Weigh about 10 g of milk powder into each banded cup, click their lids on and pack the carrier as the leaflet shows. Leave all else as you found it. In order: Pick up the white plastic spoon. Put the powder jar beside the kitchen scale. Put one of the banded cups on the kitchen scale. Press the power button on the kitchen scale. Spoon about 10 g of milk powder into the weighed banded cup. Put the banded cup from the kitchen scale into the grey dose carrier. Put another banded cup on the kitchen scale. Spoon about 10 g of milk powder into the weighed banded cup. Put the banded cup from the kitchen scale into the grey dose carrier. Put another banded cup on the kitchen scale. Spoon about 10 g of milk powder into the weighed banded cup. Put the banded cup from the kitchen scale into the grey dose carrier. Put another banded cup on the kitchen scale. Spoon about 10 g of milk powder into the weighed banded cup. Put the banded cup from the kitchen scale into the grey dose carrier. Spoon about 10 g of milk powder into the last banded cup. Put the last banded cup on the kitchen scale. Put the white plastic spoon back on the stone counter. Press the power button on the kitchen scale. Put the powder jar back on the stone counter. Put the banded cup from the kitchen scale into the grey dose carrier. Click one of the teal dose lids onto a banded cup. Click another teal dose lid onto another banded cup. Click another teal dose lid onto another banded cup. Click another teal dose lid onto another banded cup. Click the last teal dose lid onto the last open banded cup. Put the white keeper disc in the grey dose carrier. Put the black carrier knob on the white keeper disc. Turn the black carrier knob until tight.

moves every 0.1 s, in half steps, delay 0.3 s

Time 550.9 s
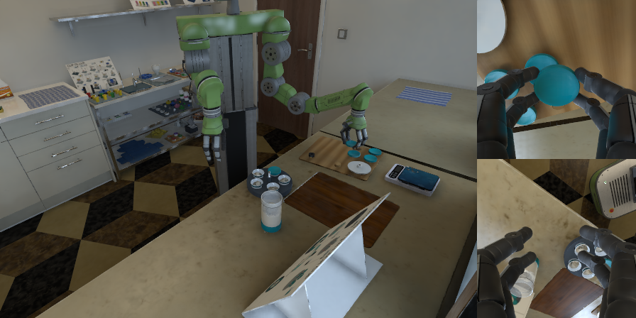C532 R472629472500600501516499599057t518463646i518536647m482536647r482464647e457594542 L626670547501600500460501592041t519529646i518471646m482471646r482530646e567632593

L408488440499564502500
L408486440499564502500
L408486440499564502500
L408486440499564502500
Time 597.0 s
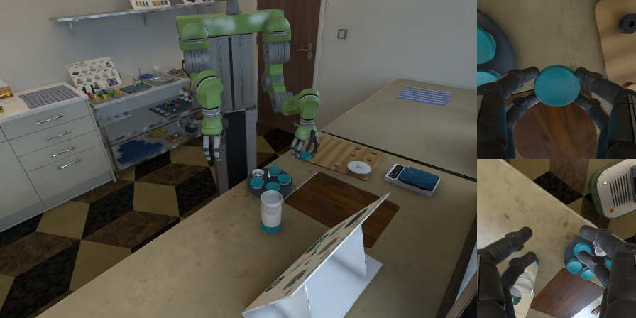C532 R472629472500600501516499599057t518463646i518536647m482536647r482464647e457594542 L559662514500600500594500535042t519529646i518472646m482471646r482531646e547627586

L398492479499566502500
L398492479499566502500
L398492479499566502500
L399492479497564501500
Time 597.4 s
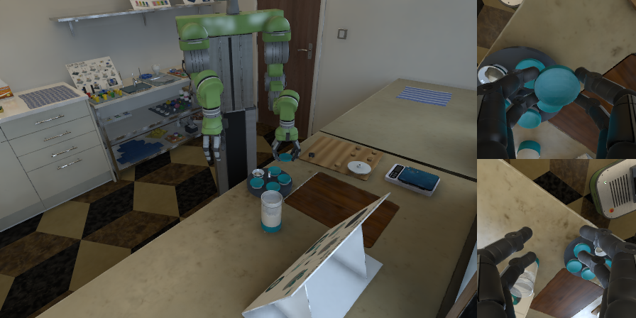C532 R472629472500600501516499599057t518463646i518536647m482536647r482464647e457594542 L537661510500600500599500485042t519529646i518472646m482471646r482531646e541624582

L410492480497558501500
L431494485499544502500
L456496492499528502500
L480496497497514501500
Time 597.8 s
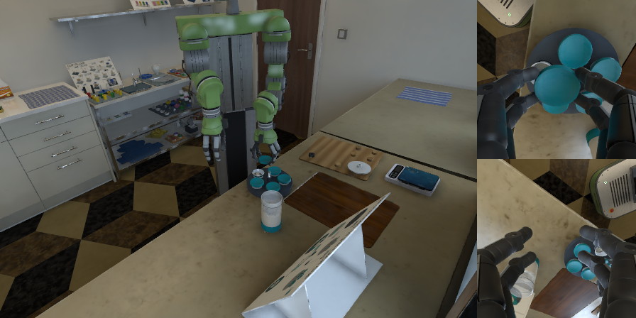C532 R472629472500600501516499599057t518463646i518536647m482536647r482464647e457594542 L514659504500600500578500437042t519529646i518472646m482471646r482531646e533621576

hold
hold
Lt499490497i501514496m501515496r501483495
Li501514496m501515496r501483495
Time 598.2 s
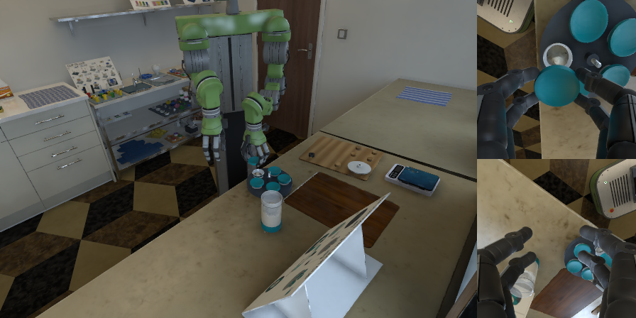C532 R472629472500600501516499599057t518463646i518536647m482536647r482464647e457594542 L509659503500600500572500430042t519529646i518472646m482471646r482531646e530620574

Li501514496m501515496r501483495
L504500501t499490498i501515497m501515496r501484496
Li501515496m501516496r501484496
L503500503i501515496m501516496r501484496
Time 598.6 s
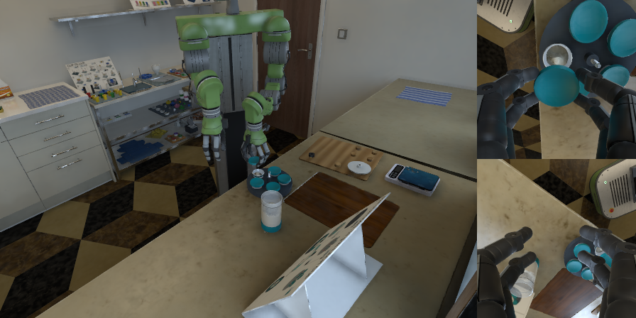C532 R472629472500600501516499599057t518463646i518536647m482536647r482464647e457594542 L509659503500600499572500430042t519529646i518471646m482470646r482530646e530620575

Li501515496m501516496r501484496
Le502452507
Le502450507
hold
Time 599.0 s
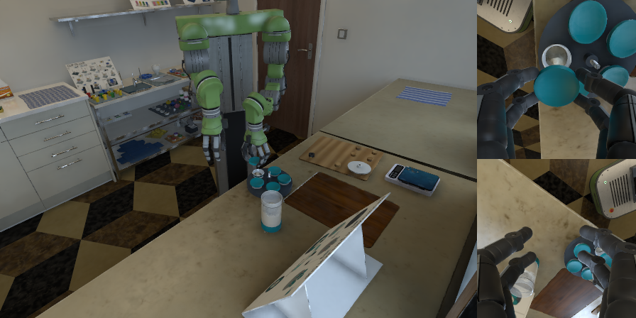C532 R472629472500600501516499599057t518463646i518536647m482536647r482464647e457594542 L510659503500600499572500431042t519529646i518471646m482470646r482530646e531620575

hold
L504512506t500482495i501525492m501526492r501474492
L508528509t500473490i501537484m501538484r501462484
L512548515i501538483m501539483r501461483
L515562518502500501500t499474490i501537484m501539483r501460483
L512552515t498477491i501535485m501539483r501461483
L506534508i501535485m501539483r501460483
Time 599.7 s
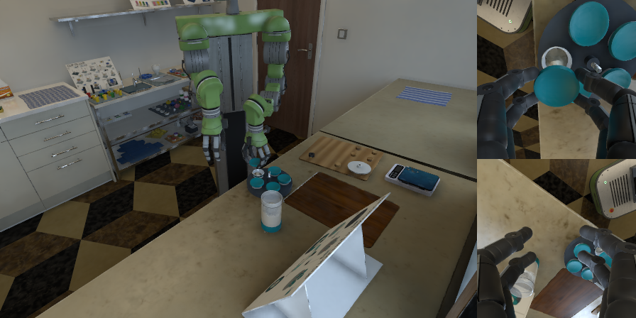C532 R472629472500600501516499599057t518463646i518536647m482536647r482464647e457594542 L511664504500600499572500431038t520527646i518473646m482471646r482530646e532624577

L503524505
L501522504
L501520503i501535485m501539483r501460483
L501518503i501535485m501539483r501460483
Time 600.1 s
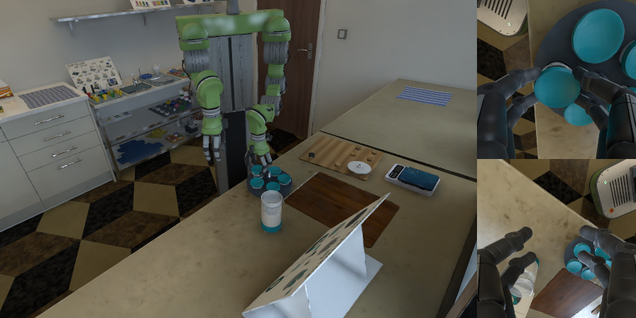C532 R472629472500600501516499599057t518463646i518536647m482536647r482464647e457594542 L513675506500600501572501431036t520525645i518474645m482471646r482530646e533630579

L501520503i501535485m501539483r501461483
L501524504i501533486m501539483r501461483
Li500535485r500461484
L499520502503500499500
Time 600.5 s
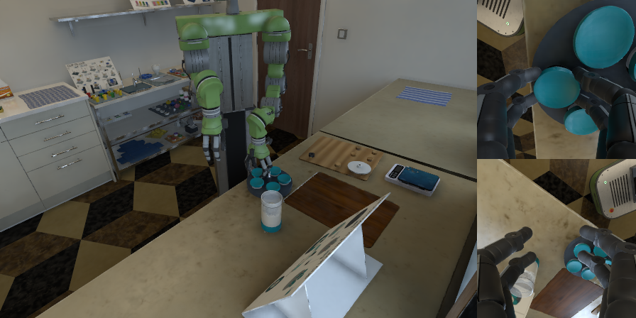C532 R472629472500600501516499599057t518463646i518536647m482536647r482464647e457594542 L513677506499600500572500431035t520526645i518475645m482471646r482530646e533631579

L499512502
L499500504
L499484502
L499468502
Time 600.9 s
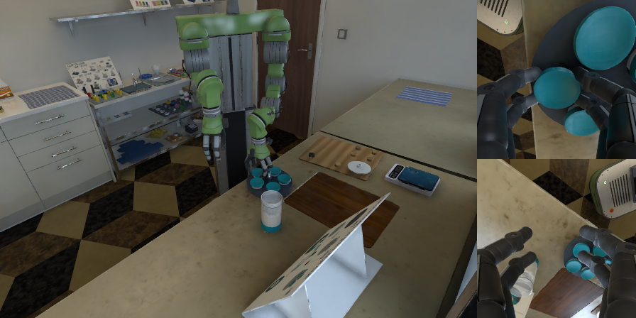C532 R472629472500600501516499599057t518463646i518536647m482536647r482464647e457594542 L513677506499600499572500431036t520526645i518474645m482471646r482530645e533631579

L501464504
L500470506
L501482504
hold
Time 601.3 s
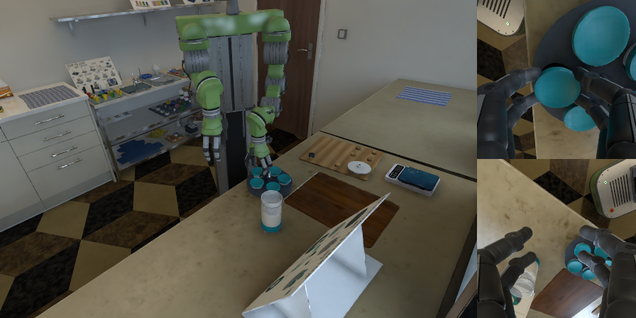C532 R472629471500600501516499599057t518463646i518536647m482536647r482464647e457594542 L513673506500600500572500431036t520526645i518474645m482471646r482530646e533629579

hold
hold
hold
hold
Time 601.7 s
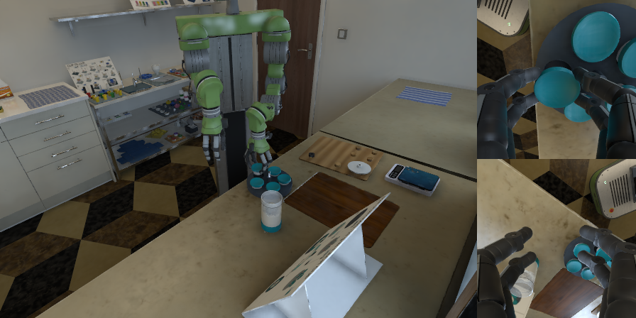C532 R472629472500600501516499599057t518463646i518536647m482536647r482464647e457594542 L513670507500600500572500431036t520526645i518474645m482471646r482530646e533628579

L501512504
L503528505
L503530503
L501524503t499482493i500528489m500530489r500469489
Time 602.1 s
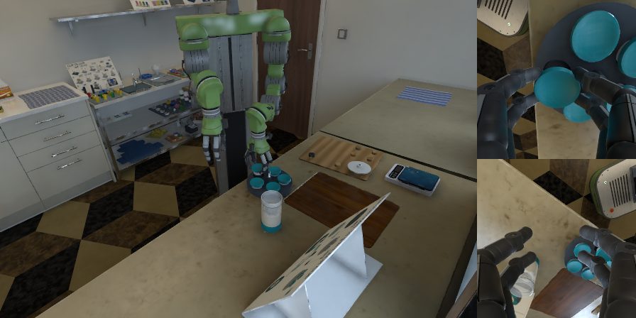C532 R472629472500600501516499599057t518463646i518536647m482536647r482464647e457594542 L513671506500600500572500431036t520526645i518474645m482471646r482530646e533628579

L501514503t500494499i500510498m500511498r500489498
Lt500501500i500500501m500499500r500500501
Lt500501500i500499500m500499500r500501500
Lt500501500i500499500m500499500r500501500
